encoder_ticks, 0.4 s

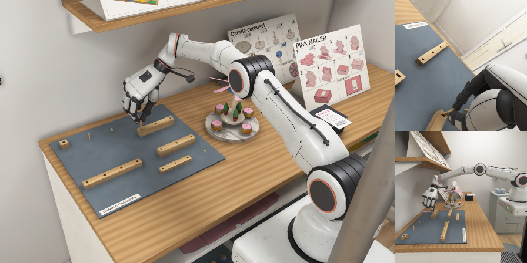R joints 6 68 39 18 89 -142, 826 74 86, 19 8 -98, -6 100 7, 0, tips 30 57 175, 30 81 177, 9 62 106, -14 57 93, -30 55 85. Torso joints 585. Base. Camera -215 617 898, 63 -49 -60, -59 -80 4
2116,2823,2490,2252,3057,436,0,30,57,175,30,81,177,9,62,106,-14,57,93,-30,55,85,585,0,0,2048

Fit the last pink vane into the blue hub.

2125,2760,2576,2270,3026,442,1,31,63,173,30,76,175,9,62,106,-14,57,93,-30,55,85,585,0,0,2048
